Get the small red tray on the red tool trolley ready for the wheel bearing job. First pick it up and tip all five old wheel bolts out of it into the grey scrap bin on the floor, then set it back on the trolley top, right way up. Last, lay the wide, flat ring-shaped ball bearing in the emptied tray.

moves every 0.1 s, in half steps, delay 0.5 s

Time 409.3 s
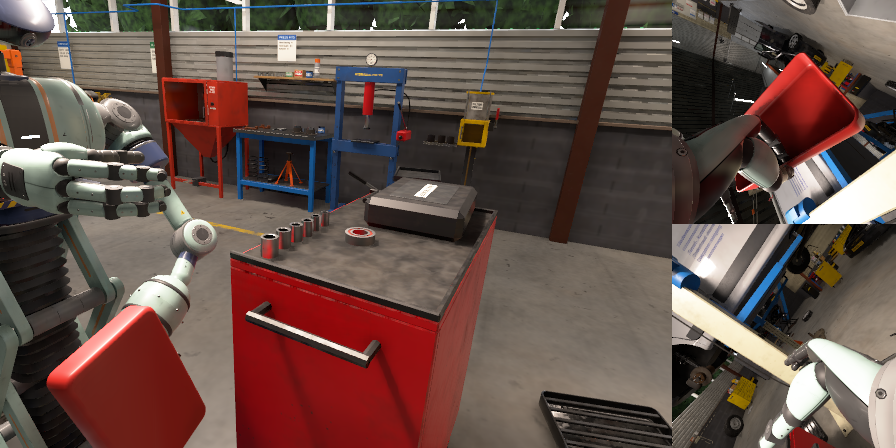C518 R446519359581502558558505419096t515488623i521606624m504606625r487607622e348587345 L440601382587451493513509599000t517460622i521448623m505444624r488442621e411589479

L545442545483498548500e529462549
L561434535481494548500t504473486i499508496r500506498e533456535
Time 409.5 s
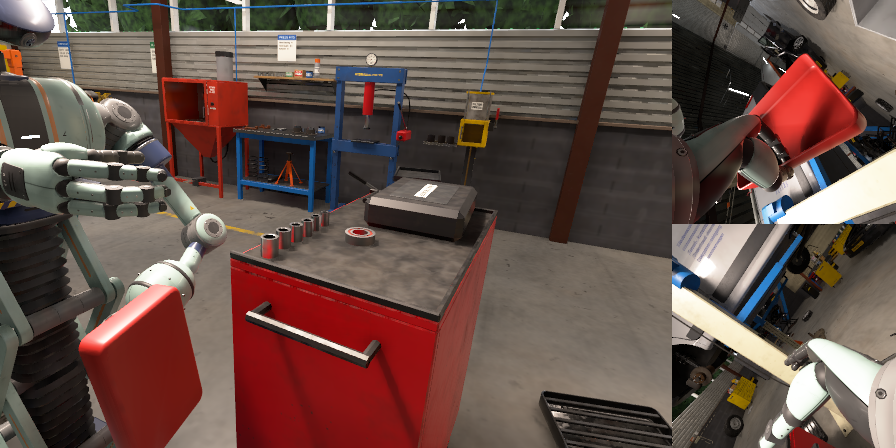C518 R446519359581502558558505419096t515488623i521606624m504606625r487607622e348587345 L442596391596472493513517598000t516460622i521448623m505444624r488441621e416587494

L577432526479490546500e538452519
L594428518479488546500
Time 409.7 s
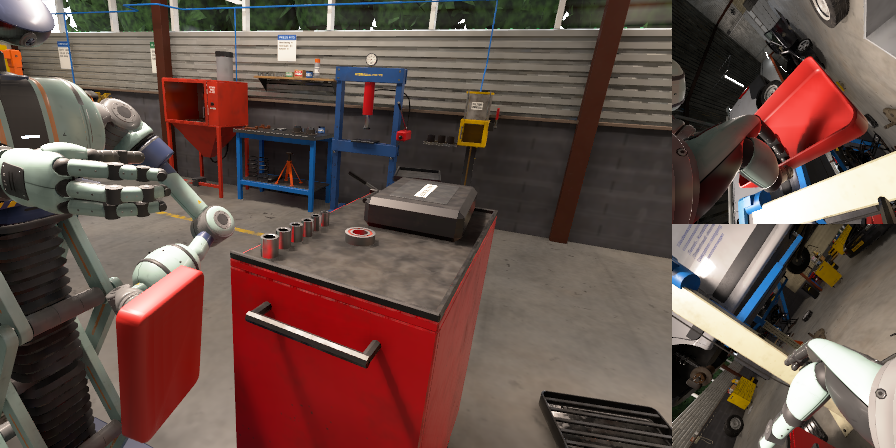C518 R446519359581502558558505419096t515488623i521606624m504606625r487607622e347587345 L444591398599491492510524596000t516460622i521448623m505444624r488440621e419584503

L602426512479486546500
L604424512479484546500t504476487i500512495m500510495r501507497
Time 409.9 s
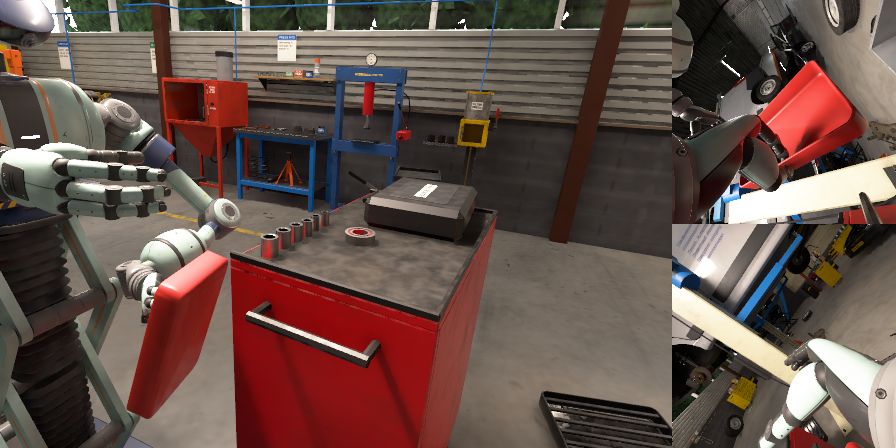C518 R446519359581502558558505419096t515488623i521606624m504606625r487607622e348587345 L447588402600504492507529595000t516460622i521448623m505444624r488440622e420582506

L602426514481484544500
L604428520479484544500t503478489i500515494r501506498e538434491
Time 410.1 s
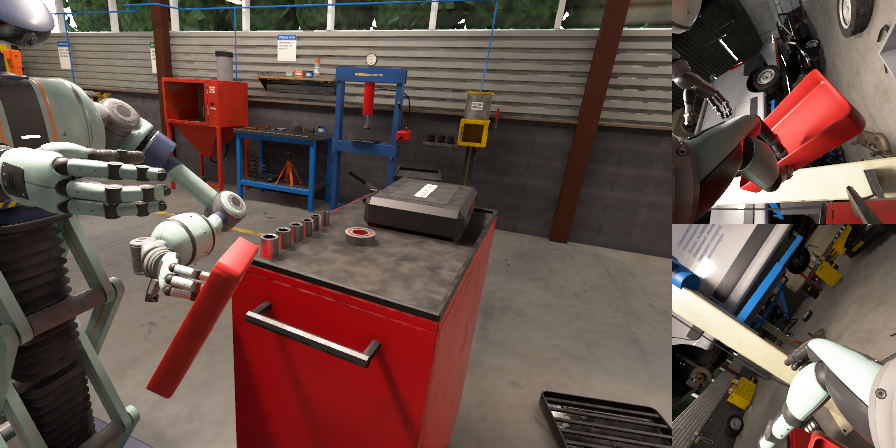C518 R446519359581502558558505419096t515488623i521606624m504606625r487607622e348587345 L454582405598521493499536593000t516459622i520448623m505444624r487440622e423578511

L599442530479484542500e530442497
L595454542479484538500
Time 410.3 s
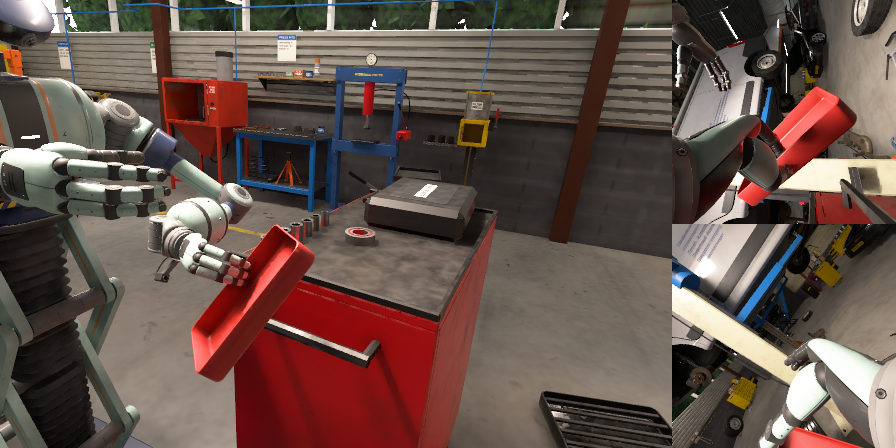C518 R446519359581502558558505419096t515488623i521606624m504606625r487607622e348587345 L465575407593537496488542590000t516457621i519445624m504443624r487440622e427572513

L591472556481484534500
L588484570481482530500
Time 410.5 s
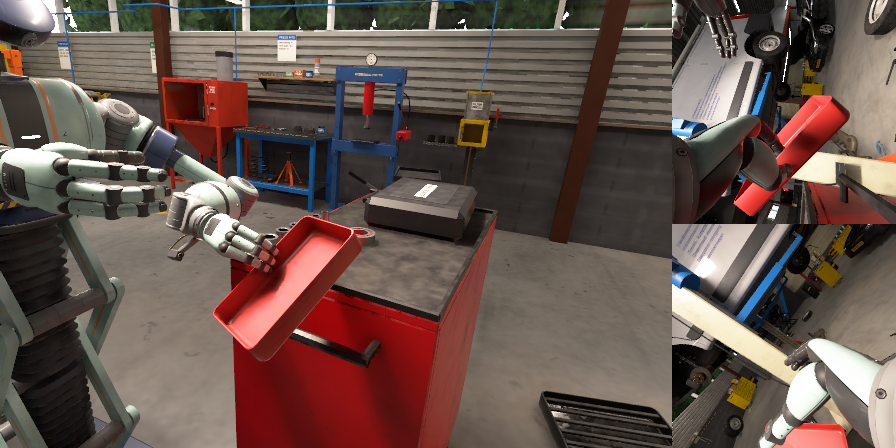C518 R446519359581502558558505419096t515488623i521606624m504606625r487607622e348587345 L479566408583555498472545585000t516457621i519444624m504443624r487441621e433564512

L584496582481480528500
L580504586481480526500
